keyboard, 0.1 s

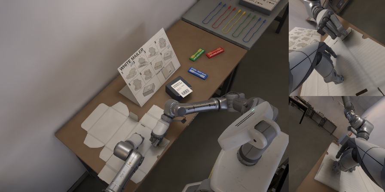R -19 1348 589, -24 91 -33, -53 -41 -74, 3, tips 17 36 120, 19 63 121, 7 47 75, -11 44 67. L -136 1359 590, -16 98 14, -59 2 -81, 47, tips 12 -8 133, 16 -95 135, 6 -47 80, -11 -43 72. Base. Camera 1376, -6 82 56, 100 7 0

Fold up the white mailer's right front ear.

R> d4 r14 w6 i2 l1 z11 thumb -1 -5 1 index -1 6 1 middle 0 1 3 ring 0 -1 1 L> r8 z6
